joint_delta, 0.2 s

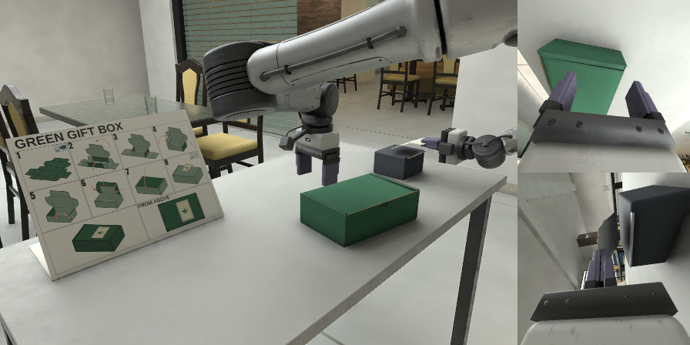R joints 45 51 -87 89 -70 -43 48, 598 -289 120, 97 24 -2, -2 -1 -100, 0. L joints 70 40 -91 100 72 -79 -24, 505 185 138, 0 0 -100, 100 8 0, 80. Torso joints 413. Base. Camera -226 707 458, 84 -43 -33, -46 -89 -3

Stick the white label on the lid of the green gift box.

R513521507598625493366501 L500501500499500500499460 B500500500
